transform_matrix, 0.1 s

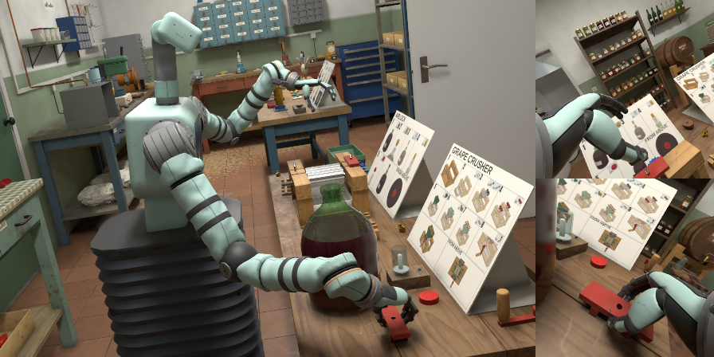R 485 -481 783, 7 34 -94, 100 0 7, 31, tips 13 15 105, 20 60 106, 6 59 106. L 491 319 1121, 31 -40 -86, -93 8 -37, 62, tips 13 -1 104, 20 -77 105, 5 -76 105. Base. Camera 266 -1486 1409, 0 96 -27, 99 -5 -15
right matrix: -0.025 0.998 0.066 0.485 0.939 0.001 0.343 -0.481 0.342 0.070 -0.937 0.783; gripper: 0.031; thumb: 0.013 0.015 0.105; index: 0.020 0.060 0.106; middle: 0.006 0.059 0.106
left matrix: -0.217 -0.925 0.311 0.491 -0.913 0.080 -0.399 0.319 0.345 -0.370 -0.863 1.121; gripper: 0.062; thumb: 0.013 -0.001 0.104; index: 0.020 -0.077 0.105; middle: 0.005 -0.076 0.105
base: 0.000 0.000 0.000

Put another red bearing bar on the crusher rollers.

right matrix: -0.026 0.998 0.066 0.485 0.940 0.002 0.341 -0.481 0.340 0.071 -0.938 0.783; gripper: 0.014; thumb: 0.014 0.034 0.101; index: 0.019 0.050 0.103; middle: 0.005 0.050 0.102
left matrix: -0.217 -0.926 0.310 0.491 -0.913 0.080 -0.399 0.319 0.345 -0.370 -0.863 1.121; thumb: 0.013 -0.002 0.104
base: 0.000 0.000 -0.001
